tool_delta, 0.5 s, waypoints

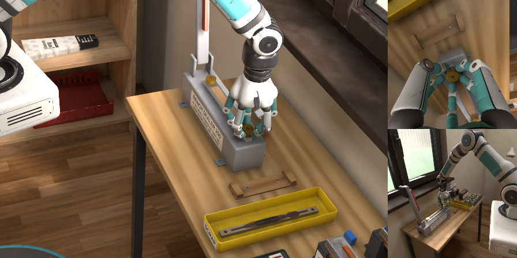R 196 942 1166, 0 100 0, -59 0 81, 34, tips 0 -25 146, 23 -8 146, 14 20 146, -15 20 147, -24 -8 146. Base. Camera 1051, 5 63 77, 100 -7 0

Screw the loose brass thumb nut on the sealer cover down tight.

R500500500500499396490t500504500i496501500m497495500r504496499l504502500 B500500500
